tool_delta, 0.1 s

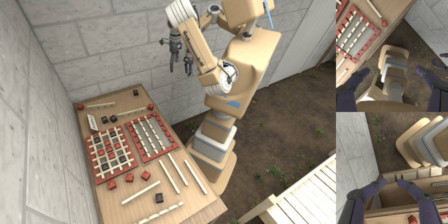R 158 738 1101, 0 100 0, 28 0 -96, 20, tips 0 -19 146, 0 18 147. L 44 536 882, 1 100 0, 28 0 96, 94, tips 0 57 146, 0 -54 147. Base. Camera 1718, 1 73 69, 100 -1 0

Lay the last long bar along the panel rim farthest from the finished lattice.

R500500500500500500501t500500500i500500500 L504468541499499481486t500494500i500511500 B500500500
